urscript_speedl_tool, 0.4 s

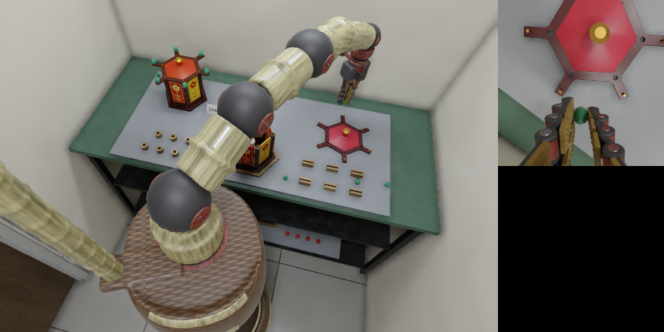R 394 897 895, -1 100 -1, -88 -1 -48, 15. Base. Camera 1039, 1 84 54, 100 -2 0

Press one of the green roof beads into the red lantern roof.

speedl(in_tool([0.008, -0.078, 0.147, 0.00, 0.00, 0.00]), a=5)
rq_move(255)
set_base([0.000, 0.000, 0.000])
